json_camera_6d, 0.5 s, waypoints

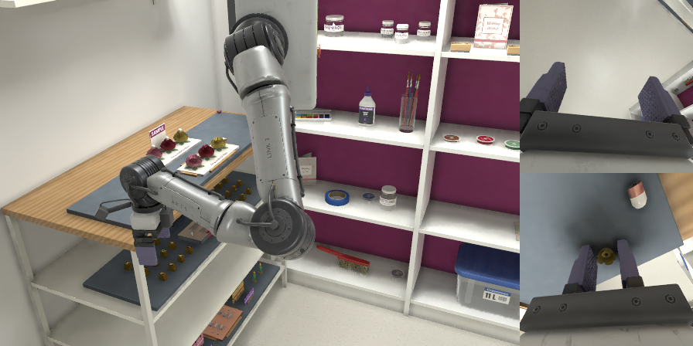R -1 -215 2014, 3 89 45, 81 -29 52, 29. L -234 162 1106, 4 89 45, 10 -45 89, 94. Base. Camera 742, -4 -89 -45
{"right": {"position": [-0.001, -0.215, 2.014], "rotation": [-0.589, -0.344, 0.731, 0.808, -0.287, 0.515], "gripper": 0.029}, "left": {"position": [-0.234, 0.162, 1.106], "rotation": [-0.995, -0.009, 0.103, 0.096, -0.448, 0.889], "gripper": 0.094}, "base": [0.000, 0.000, 0.000]}

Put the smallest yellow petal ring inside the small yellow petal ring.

{"right": {"position": [-0.001, -0.215, 2.014], "rotation": [-0.580, -0.346, 0.737, 0.814, -0.284, 0.507], "gripper": 0.022}, "left": {"position": [-0.234, 0.161, 1.105], "rotation": [-0.995, -0.010, 0.103, 0.096, -0.448, 0.889], "gripper": 0.094}, "base": [0.000, 0.000, 0.001]}
